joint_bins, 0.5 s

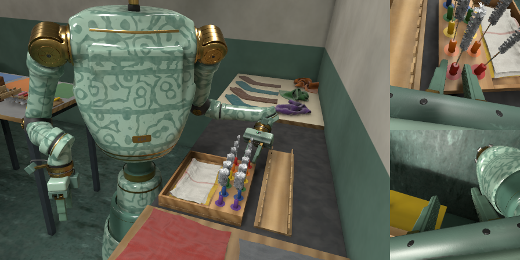R joints -19 20 -13 134 147 122 75, 247 -237 46, 13 -1 -99, -99 9 -13, 55. L joints -28 -1 68 105 132 -134 -51, 123 410 72, 57 -58 -59, -71 -70 -1, 26. Torso joints 406. Base. Camera 987 -77 646, -86 26 -43, 27 96 5

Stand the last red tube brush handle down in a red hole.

128 128 128 128 128 128 128 255 102 152 139 115 164 124 130 110 128 128 128 128
